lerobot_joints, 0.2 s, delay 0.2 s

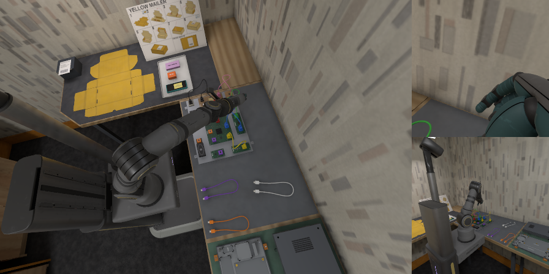R joints 14 25 45 108 69 -8 -40, 542 273 199, 15 58 -80, 99 -6 14, 24, tips 13 14 104, 12 65 105, 5 37 62. Torso joints 531. Base. Camera 386 -187 903, -2 41 -91, 97 -22 -12
{"j1.pos": 14.0, "j2.pos": 24.6, "j3.pos": 45.0, "j4.pos": 108.3, "j5.pos": 68.8, "j6.pos": -8.1, "j7.pos": -40.1, "grip.pos": 29, "thumb_x.pos": 13.0, "thumb_y.pos": 14.2, "thumb_z.pos": 104.2, "index_x.pos": 12.4, "index_y.pos": 64.5, "index_z.pos": 105.4, "middle_x.pos": 5.5, "middle_y.pos": 36.6, "middle_z.pos": 62.1, "t1.pos": 531.3, "forward.pos": 0.0, "left.pos": 0.0, "turn_left.pos": 0.0}

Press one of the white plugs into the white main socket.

{"j1.pos": 14.1, "j2.pos": 24.4, "j3.pos": 45.2, "j4.pos": 108.5, "j5.pos": 68.8, "j6.pos": -8.2, "j7.pos": -39.9, "grip.pos": 30, "thumb_x.pos": 13.6, "thumb_y.pos": 14.7, "thumb_z.pos": 104.0, "index_x.pos": 12.4, "index_y.pos": 64.5, "index_z.pos": 105.4, "middle_x.pos": 5.5, "middle_y.pos": 36.6, "middle_z.pos": 62.2, "t1.pos": 531.3, "forward.pos": 44.9, "left.pos": -22.1, "turn_left.pos": 0.0}
